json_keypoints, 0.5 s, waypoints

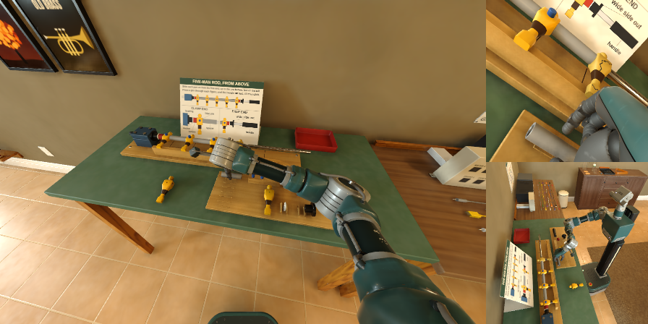R 583 40 40, 0 1 -100, 98 -18 0, 18, tips 15 23 124, 15 69 125, 6 44 65, -10 41 58, -22 41 52. Base. Head 0 44. Camera 145 -10 529, 71 0 -70, 0 -100 -1
{"arm": {"points": [582.4, 38.4, 159.7, 563.7, 43.3, 39.7, 601.4, 36.6, 39.7], "thumb": [14.7, 23.1, 124.1], "index": [15.3, 69.2, 125.4], "middle": [6.4, 43.6, 64.7], "ring": [-9.8, 41.2, 57.9], "little": [-21.7, 41.4, 52.1]}, "base": [0.0, 0.0, 0.000], "head": [-0.002, 0.768]}

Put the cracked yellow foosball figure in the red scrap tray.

{"arm": {"points": [601.0, 36.2, 200.5, 575.5, 34.7, 80.6, 625.5, 37.6, 80.4], "thumb": [14.9, 15.7, 124.2], "index": [15.3, 78.4, 124.9], "middle": [6.4, 43.9, 74.0], "ring": [-9.8, 40.0, 64.7], "little": [-21.1, 39.5, 58.9]}, "base": [0.0, -0.1, 0.000]}
